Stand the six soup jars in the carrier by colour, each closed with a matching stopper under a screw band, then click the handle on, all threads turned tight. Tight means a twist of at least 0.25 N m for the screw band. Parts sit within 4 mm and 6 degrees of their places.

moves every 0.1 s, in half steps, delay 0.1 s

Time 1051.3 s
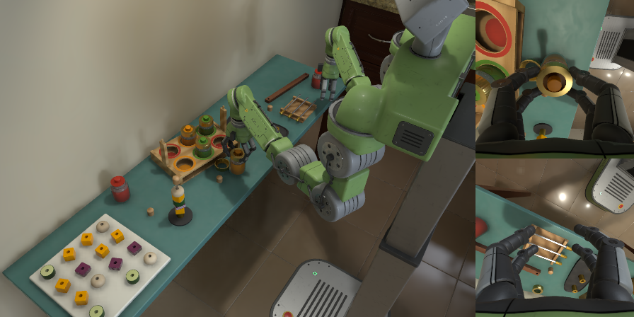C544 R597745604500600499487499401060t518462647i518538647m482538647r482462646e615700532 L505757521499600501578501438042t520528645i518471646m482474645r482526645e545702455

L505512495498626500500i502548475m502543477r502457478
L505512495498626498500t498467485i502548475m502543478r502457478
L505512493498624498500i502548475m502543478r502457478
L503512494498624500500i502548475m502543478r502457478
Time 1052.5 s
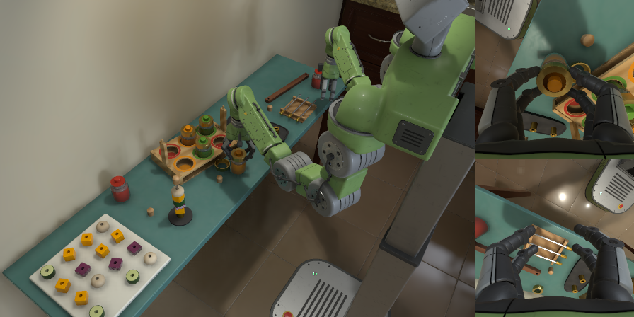C544 R597745605500600499487499401060t518462647i518538647m482538647r482462646e616700532 L505757522500600501401500513042t519528645i518471646m482473645r482526645e545711457

L501512492498624502500i502548475m502543478r502457478
L499512490498624500500i502548475m502543478r502457478
L497512490498624500500i502548475m502543478r502457478
L499512492498622500500i502548475m502543478r502457478
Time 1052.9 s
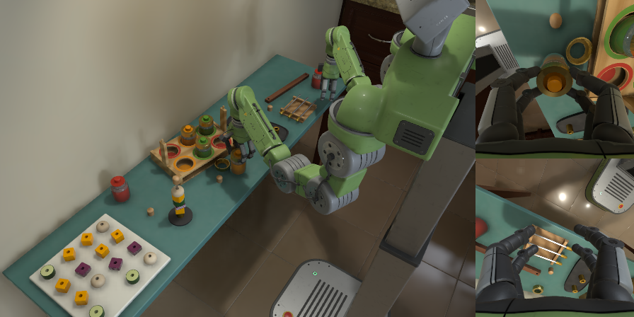C544 R597745605500600499487499401060t518462647i518538647m482538647r482462646e615700532 L506757522500600501446499584042t519528645i518471646m482474645r482526645e544714457

L499512492498610500500i502548475m502543478r502457478
L499512492498592500500i502548475m502543478r502457478
L497512492498554500500i502548475m502543478r502457478
L497512492498522500500i502548475m502543478r502457478
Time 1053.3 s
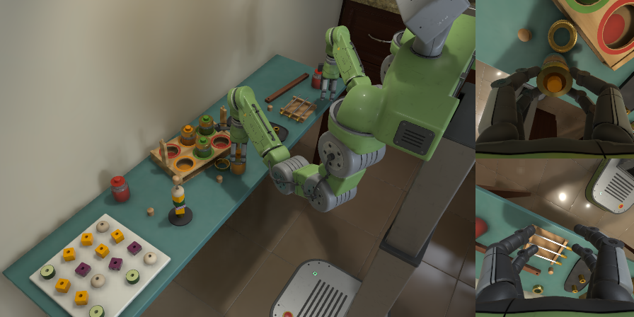C544 R597745605500600499487499401060t518462647i518538647m482538647r482462646e615700532 L506757521500600501514499599042t519528645i518471646m482474645r482526645e544716458

Li502548475m502543478r502457478
Li502548475m502543478r502457478
L497508492i502548475m502543478r502457478
L499498494i502548475m502543478r502457478
L502490496500496500500i502548475m502543478r502457478
